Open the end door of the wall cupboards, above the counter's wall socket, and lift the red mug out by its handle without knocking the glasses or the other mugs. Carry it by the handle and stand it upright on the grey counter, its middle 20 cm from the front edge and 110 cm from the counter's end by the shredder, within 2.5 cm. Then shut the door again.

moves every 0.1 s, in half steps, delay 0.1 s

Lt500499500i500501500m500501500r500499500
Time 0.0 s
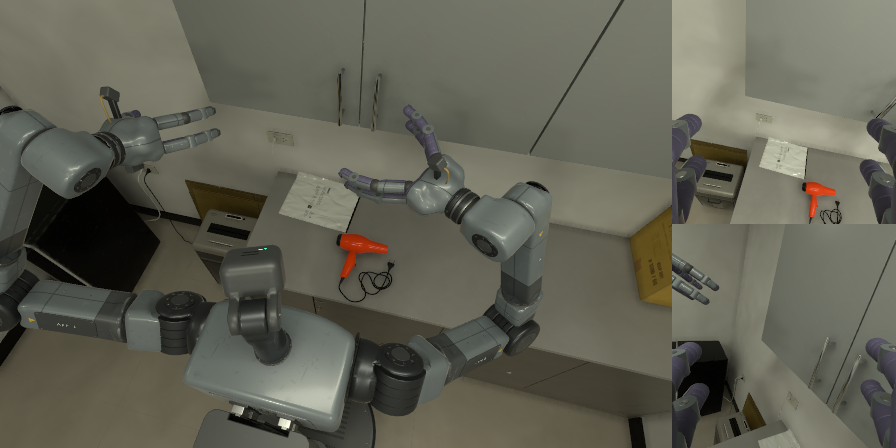C558 R520633374434507575571474565151t522413676i522587676m478587676r478413676e601727315 L413634394521550584598483486151t522588676i522412676m478412676r478588676e327676316

L503504503498498492500t500491500i500509500m500509500r500491500
L509512510494496481500t500488500i500512500m500512500r500488500
L518522518492494467500t500489500i500511500m500511500r500489500
L525528526489492455500t500492500i500511500m500511500r500489500
L530530531485492452500t500495500i500511500m500511500r500489500
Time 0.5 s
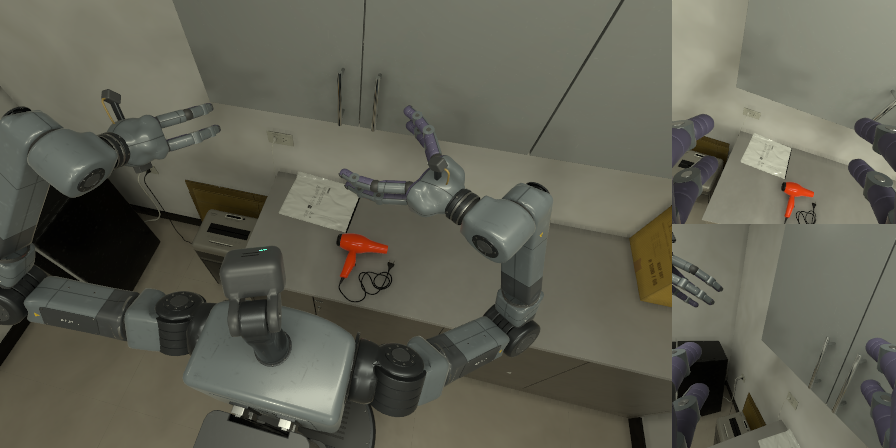C558 R520633373434507575571474565151t522413676i522587676m478587676r478413676e601727315 L416638397527549583593465490130t522575676i522425676m478425676r478575676e327680321

L532530528487494456500t500495500i500511500m500511500r500489500e516566602
L531528526488494460500t500494500i500511500m500511500r500489500
L534532529485494457500t500493500i500511500m500511500r500489500
L543534531483494451500t500492500i500511500m500511500r500489500e534578569
L547536532480494449500t500492500i500512500m500512500r500488500e528568544
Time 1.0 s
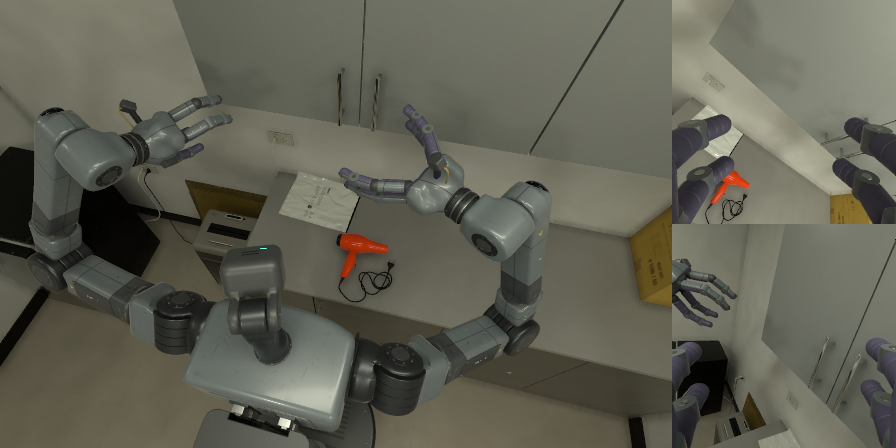C558 R520633374434507575571474565151t522413676i522587676m478587676r478413676e602727315 L426646405543545578569428503103t522565676i522442676m478442676r478558676e333699346

L549534531480494449500t500491500i500512500m500512500r500488500e526562530
L553530530480494448500t500491500i500512500m500512500r500488500
L557528529478496448500t500491500i500512500m500512500r500488500
L556526527476496449500t500491500i500512500m500512500r500488500
L558524524476494449500t500489500i500512500m500512500r500488500
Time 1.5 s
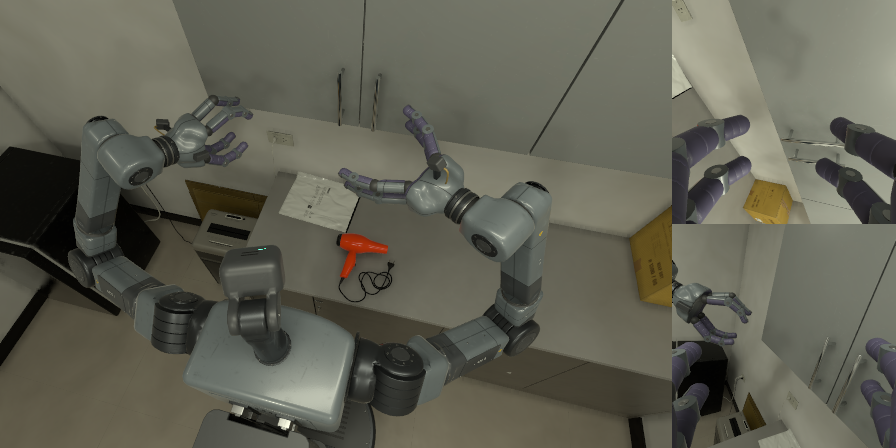C558 R519633374434507575571474565151t522413676i522587676m478587676r478413676e601727315 L441654413560535572526406524072t522551676i522460676m478460676r478540676e341717356

L556522520477492451500t500488500i500512500m500512500r500488500
L558520518475492451500t500488500i500511500m500511500r500489500e531544518
L557516516475492451500t500487500i500506500m500506500r500494500
L557512514473492452500t500487500i500504500m500504500r500496500
L556510512472492450500t500497499i500505499m500505499r500495499
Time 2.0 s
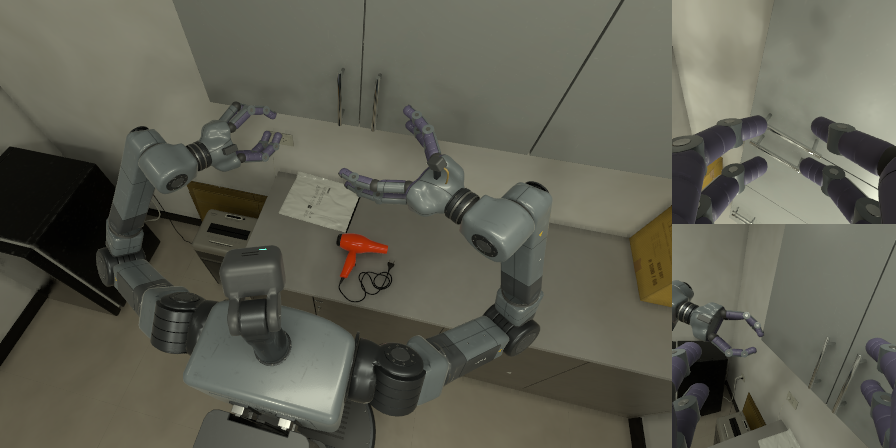C558 R519633374434507575571474565151t522413676i522587676m478587676r478413676e602727315 L457659419568522570479414547038t522532676i522475676m478475676r478525676e349729361

L555510510472492450500t500490496i500518494m500518494r500482494
L555510508473492452500t500497499i500503499m500503499r500497499e546536521
L555506508473490452500t500488498i500511496m500511496r500489496e554536525
L553504511471490452500t500500502i500491503m500491503r500509503
L553504511471490452500
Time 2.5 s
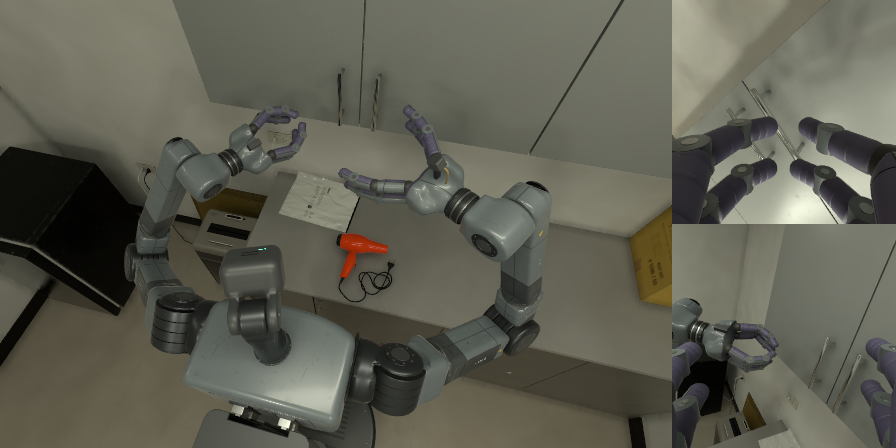C558 R519633374434507575571474565151t522413676i522587676m478587676r478413676e602726315 L473661422569509572441448562014t522520674i522486673m478486673r478514673e360738367

L553504511471490452500
L554502513471490454500
L547500517476492461500
L541502523480494468500i500499500m500499500r500501500
L535502531488496481500
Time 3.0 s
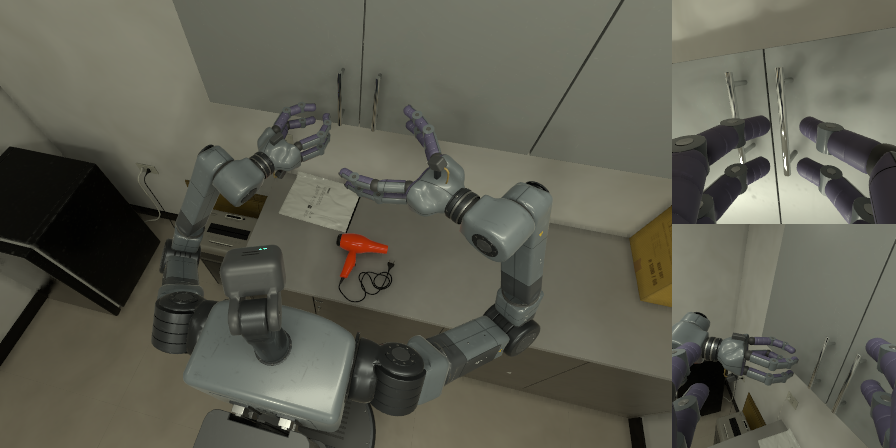C558 R520633374434507575571474565151t522413676i522587676m478587676r478413676e602727314 L487662427564501577424494564027t522523676i522477676m478477676r478523676e380747374

L533500538
L529500539
L527500534
L523500528
L523500527
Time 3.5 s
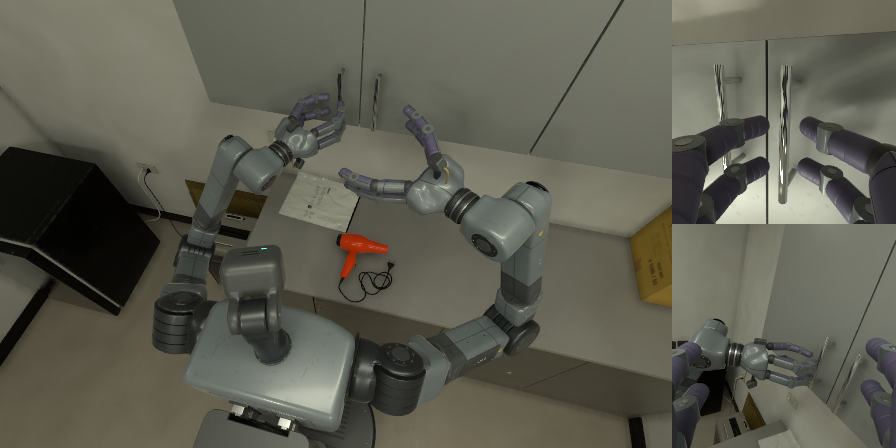C558 R519633374434507575571474565151t522413676i522587676m478587676r478413676e601727314 L495662437563500578422500563027t522523676i522477676m478477676r478523676e390748377

L520498523
L514498519
L513502517
L511500515
L507498508
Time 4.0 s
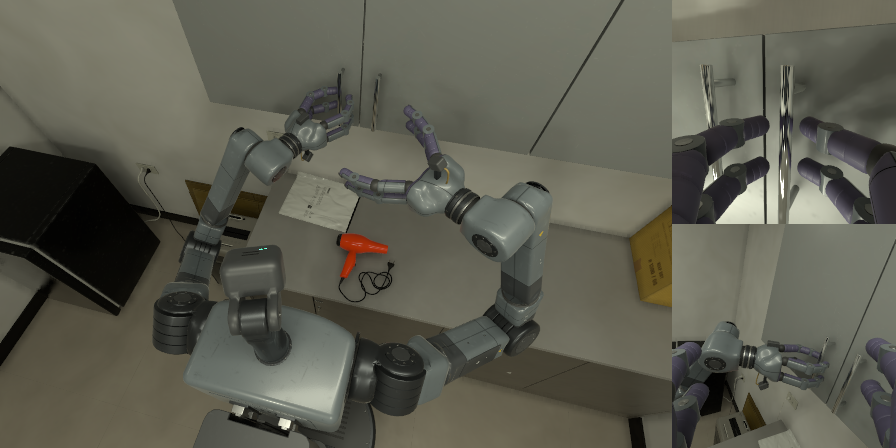C558 R520633374434507575571474565151t522413676i522587676m478587676r478413676e601727315 L500662443563500577423500563027t522523676i522477676m478477676r478523676e394747379

hold
hold
L498500499
hold
hold
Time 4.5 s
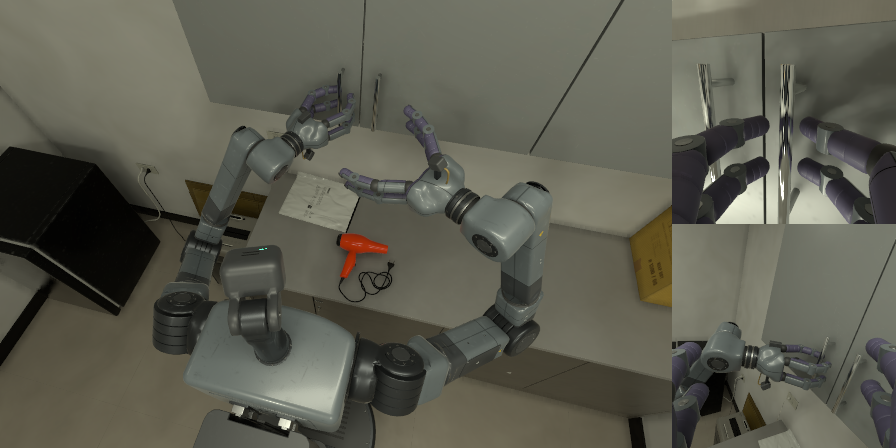C558 R520633374434507575571474565151t522413676i522587676m478587676r478413676e601727315 L501662443563500577423500563027t522523676i522477676m478477676r478523676e395746380

Lt500495500i500505500m500505500r500495500
hold
Lt500495500i500505500m500505500r500495500
Lt500495500i500505500m500505500r500495500
Lt500495500i500505500m500505500r500495500
Lt500495500i500505500m500505500r500495500
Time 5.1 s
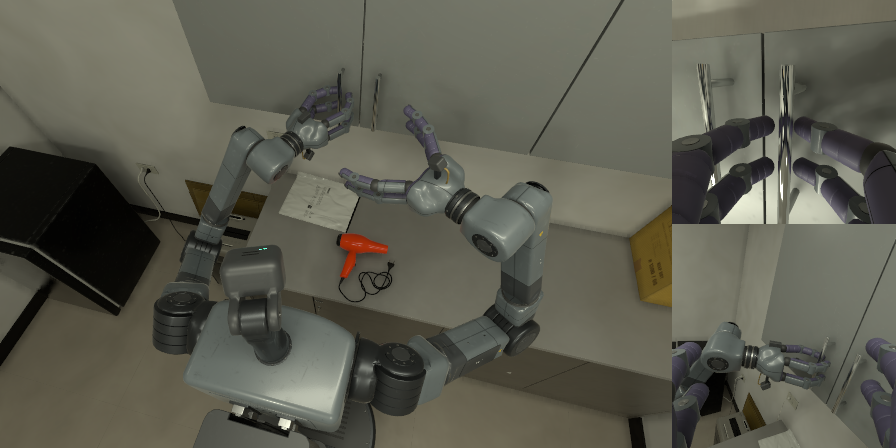C558 R520633374434507575571474565151t522413676i522587676m478587676r478413676e601727315 L501662443563500577423500563016t522517676i522482676m478482676r478518676e395746380

Lt500495500i500505500m500505500r500495500
Lt500495500i500505500m500505500r500495500
Lt500495500i500505500m500505500r500495500
Lt500498500i500505500m500505500r500495500
L498500492498502501500i500501500m500501500r500499500
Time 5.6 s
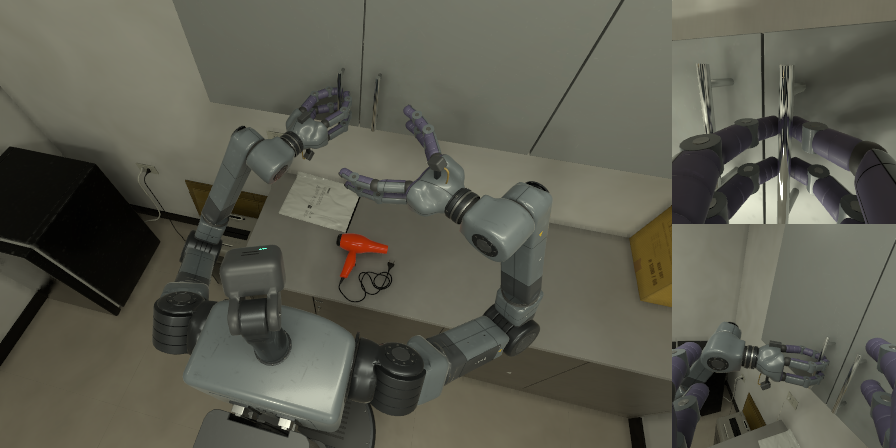C558 R520633374434507575571474565151t522413676i522587676m478587676r478413676e601727315 L501662443563500577423500563001t522510676i522490676m478490676r478511676e395746380

L493500477498506501500t500492496i500510495m500510495r500489495
L483498459498510501500t500480490i500526485m500526485r500474485
L475498439496514501500t500469482i500538474m500539474r500460473e465502488
L464496423494518502500t500471482i500536475e458502486
L455496420494522502500t500473483i500536476m500538475r500462474e458506479
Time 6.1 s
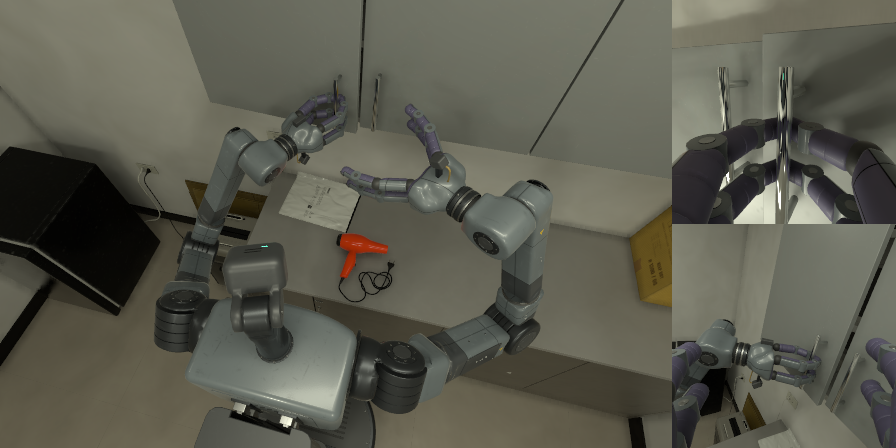C558 R520633375434507575571474566151t522413676i522587676m478587676r478413676e601727315 L499662436568502573427501568000t522506675i522496673m478494674r478506674e390747378

L450498417495524504500e459512475
L444500419493524504500
L441500422493524504500
L434500422495524504500
L428498422495524504500
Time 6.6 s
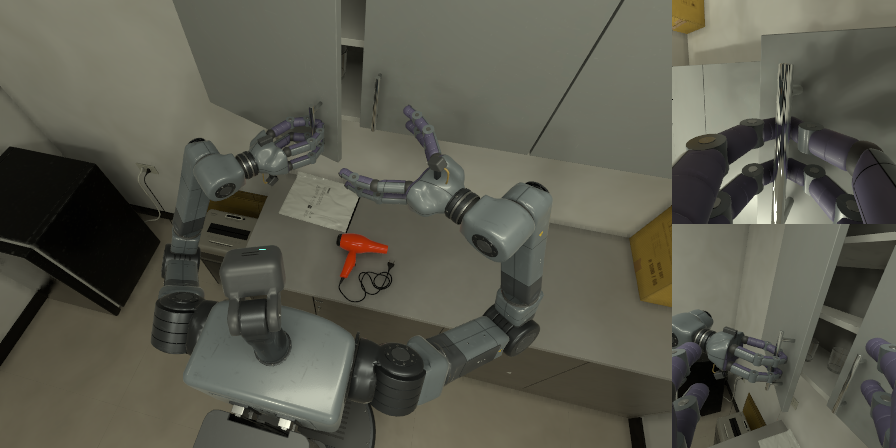C558 R520633374434507575571474565151t522413676i522587676m478587676r478413676e601727315 L484662413582508556443503582000t522506675i522495674m478494674r478506674e379750371

L423498425495522504500i500537475
L418500431497522503500e495526468
L416500436496520501500e504528472
L414500443496518501500e505524475
L411500448498516501500i500535476e506518479
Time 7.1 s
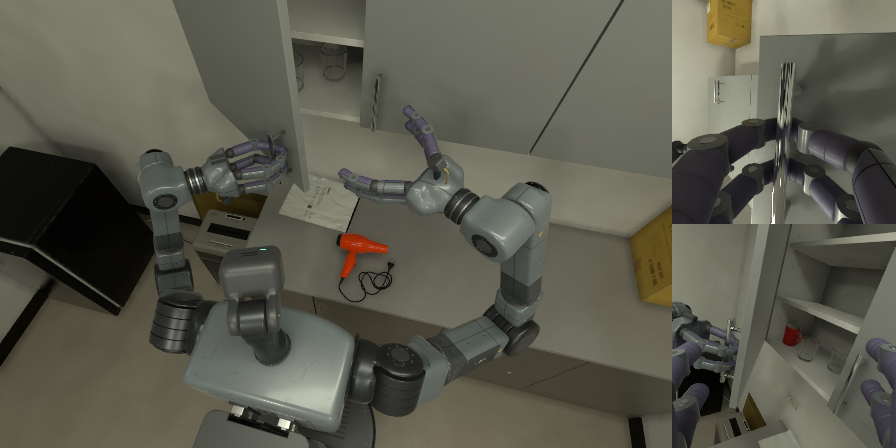C558 R519633373434507574571474566151t522413676i522587676m478587676r478413676e601727315 L463662392592511539461505592000t522506674i522497673m478494674r478506674e375757361

L408500451498514501500e506516486
L403500454499512498500e507512488
L398500460499510498500e504508493
L398500466499510498500e501504498
L398500473501508496500e487502485
